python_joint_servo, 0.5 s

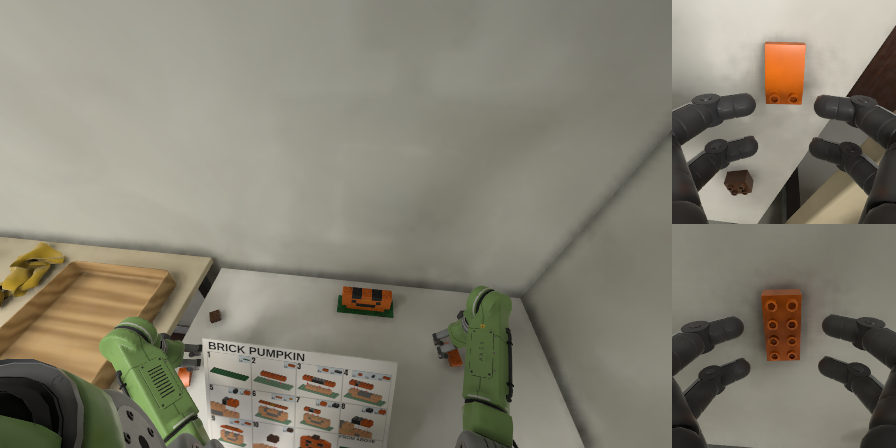R joints 14 -10 41 66 139 120 24, 467 -295 776, 0 0 -100, -19 98 0, 55, tips 19 -36 135, 18 35 135, -18 35 135, -18 -36 135. L joints 52 2 -4 108 143 122 15, 325 477 780, 15 5 -99, -32 95 0, 39, tips 19 28 130, 18 -27 131, -18 -28 131, -18 28 131. Torso joints 729. Base. Camera 114 11 1581, 72 9 -69, 13 -99 0
right.servo_j([0.252, -0.167, 0.719, 1.146, 2.434, 2.093, 0.420])
right.gripper.move(0.055)
right.move_thumb(0.019, -0.036, 0.135)
right.move_index(0.018, 0.035, 0.135)
right.move_middle(-0.018, 0.035, 0.135)
right.move_ring(-0.018, -0.036, 0.135)
left.servo_j([0.912, 0.027, -0.063, 1.892, 2.492, 2.136, 0.267])
left.gripper.move(0.039)
left.move_thumb(0.019, 0.028, 0.130)
left.move_index(0.018, -0.027, 0.131)
left.move_middle(-0.018, -0.028, 0.131)
left.move_ring(-0.018, 0.028, 0.131)
torso.move(0.729)
base.move(0.000, 0.000, 0.000)

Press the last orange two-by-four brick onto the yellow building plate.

right.servo_j([0.252, -0.168, 0.718, 1.146, 2.435, 2.091, 0.421])
right.move_thumb(0.019, -0.035, 0.135)
right.move_ring(-0.018, -0.035, 0.136)
left.servo_j([0.911, 0.041, -0.101, 1.816, 2.571, 1.991, 0.339])
left.move_index(0.018, -0.028, 0.131)
